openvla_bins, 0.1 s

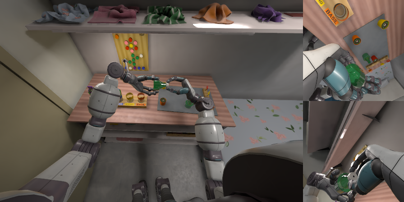R 110 -98 637, -100 -2 2, 3 -98 20, 20, tips 21 38 152, 33 79 154, 9 78 154. L 28 -102 638, 100 2 -2, 0 -61 -80, 79, tips 21 -8 153, 33 -108 155, 9 -108 155. Base. Head -8 53. Camera 746, 0 -61 -80

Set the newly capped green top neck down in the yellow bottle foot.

128 128 128 128 128 128 11 128 128 128 128 128 128 128 128 128 128 128 128 128 128 128 161 128 126 128 128 130 128 128 130 128 128 128 128 128 128
